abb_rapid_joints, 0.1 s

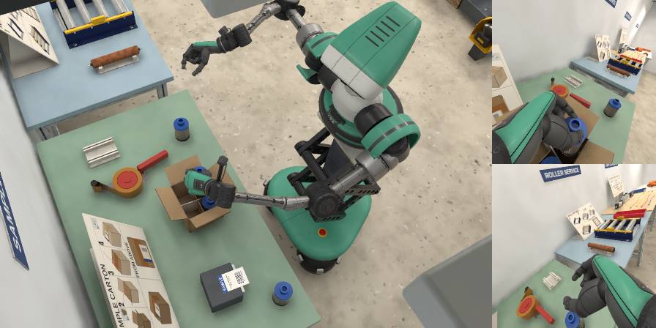R joints 111 100 -85 133 50 -65 124, 507 -381 319, 73 35 -58, 43 -90 -1, 20, tips 15 22 124, 15 71 125, 7 44 75, -10 40 66, -21 39 60. L joints 72 7 -30 57 76 -76 10, 630 -44 206, -38 -60 -70, -85 53 0, 12, tips 14 -28 124, 15 -64 125, 7 -45 62, -10 -43 56, -22 -42 51. Torso joints 223. Base. Camera 913 703 1577, -27 -44 -86, -88 46 5
T_ROB_R: MoveAbsJ [111.1,99.5,-85.3,132.9,50.4,-65.4,124.4], vmax, fine, tool0;
T_ROB_R: g_MoveTo 20.3;
T_ROB_R: Set_thumb [14.8,22.3,124.3];
T_ROB_R: Set_index [14.9,71.4,125.2];
T_ROB_R: Set_middle [6.6,43.7,74.5];
T_ROB_R: Set_ring [-9.8,40.4,66.1];
T_ROB_R: Set_little [-21.0,38.6,59.5];
T_ROB_L: MoveAbsJ [71.7,7.2,-30.3,57.3,75.7,-75.5,9.7], vmax, fine, tool0;
T_ROB_L: g_MoveTo 11.9;
T_ROB_L: Set_thumb [14.5,-27.5,124.4];
T_ROB_L: Set_index [15.1,-64.0,125.4];
T_ROB_L: Set_middle [6.6,-44.8,62.5];
T_ROB_L: Set_ring [-10.1,-43.3,55.7];
T_ROB_L: Set_little [-22.1,-42.0,51.1];
Set_torso [223.1];
Set_base [0.0,0.0,0.0];

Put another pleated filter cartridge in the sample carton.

T_ROB_R: Set_thumb [14.9,22.1,124.4];
T_ROB_R: Set_index [14.8,71.1,125.1];
T_ROB_R: Set_middle [6.5,43.8,74.8];
T_ROB_R: Set_ring [-9.9,40.4,66.3];
T_ROB_R: Set_little [-20.7,38.7,59.5];
T_ROB_L: MoveAbsJ [68.9,7.2,-30.7,58.5,75.1,-73.9,8.8], vmax, fine, tool0;
T_ROB_L: g_MoveTo 0.0;
T_ROB_L: Set_thumb [16.1,-42.9,120.4];
T_ROB_L: Set_index [17.4,-49.3,120.6];
T_ROB_L: Set_middle [6.5,-44.3,62.8];
T_ROB_L: Set_ring [-10.3,-42.7,55.9];
T_ROB_L: Set_little [-21.5,-41.7,51.2];
